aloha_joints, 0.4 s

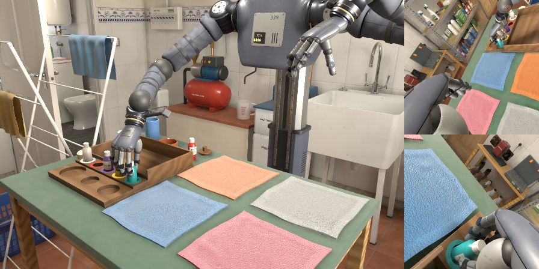R joints 43 32 -60 76 41 -46 20, 624 -167 66, 0 0 -100, 93 36 0, 24, tips 15 27 124, 22 66 125, 4 67 125, -13 61 122, -28 63 109. L joints 4 78 15 136 92 -76 5, 380 281 382, 0 0 -100, -77 64 0, 96, tips 15 12 123, 21 -106 124, 4 -106 125, -13 -107 122, -28 -104 102. Torso joints 871. Base. Camera 1237 634 507, -73 -61 -32, -64 77 -1
[0.074, 1.356, 0.265, 2.367, 1.600, -1.318, 0.089, 1.00, 0.015, 0.012, 0.123, 0.021, -0.106, 0.124, 0.004, -0.106, 0.125, -0.013, -0.107, 0.122, -0.028, -0.104, 0.102, 0.758, 0.560, -1.053, 1.320, 0.710, -0.802, 0.355, 0.25, 0.015, 0.027, 0.124, 0.022, 0.066, 0.125, 0.004, 0.067, 0.125, -0.013, 0.061, 0.122, -0.028, 0.063, 0.109, 0.871, 0.000, 0.000, 0.000]

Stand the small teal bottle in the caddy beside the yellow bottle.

[0.074, 1.356, 0.264, 2.367, 1.600, -1.318, 0.089, 1.00, 0.015, 0.012, 0.123, 0.021, -0.106, 0.124, 0.004, -0.106, 0.125, -0.013, -0.107, 0.122, -0.028, -0.104, 0.102, 0.758, 0.560, -1.053, 1.320, 0.710, -0.803, 0.355, 0.29, 0.015, 0.025, 0.124, 0.022, 0.069, 0.126, 0.004, 0.070, 0.125, -0.013, 0.064, 0.122, -0.028, 0.065, 0.109, 0.871, 0.000, 0.000, 0.000]
